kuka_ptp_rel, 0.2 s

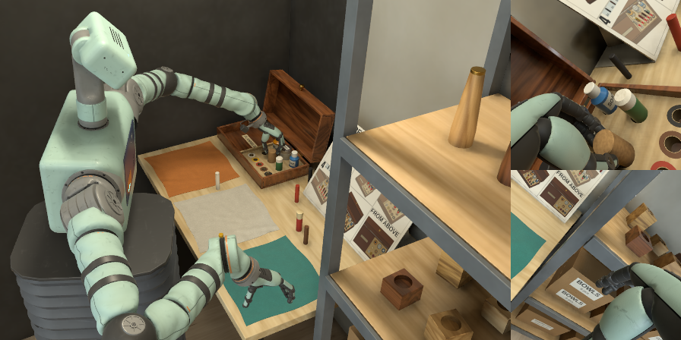R joints 34 81 -44 135 63 -73 81, 400 -259 202, 0 0 -100, 99 17 0, 81, tips 13 -10 103, 18 89 104, 3 90 105. L joints 22 72 -36 70 103 -36 -7, 482 531 75, 0 -4 -100, -100 9 -1, 19, tips 13 -21 104, 18 -55 105, 3 -51 104. Torso joints 297. Base. Camera 313 -1149 1218, 5 81 -59, 100 -6 0

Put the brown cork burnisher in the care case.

R: PTP_REL {A1 -0.07, A2 0.08, A3 0.03, A4 0.09, A5 -0.05, A6 0.04, A7 0.04}
L: PTP_REL {A1 -0.10, A2 0.16, A3 0.04, A4 0.22, A5 -0.02, A6 0.04, A7 0.11}
L: GRIP(4.7)
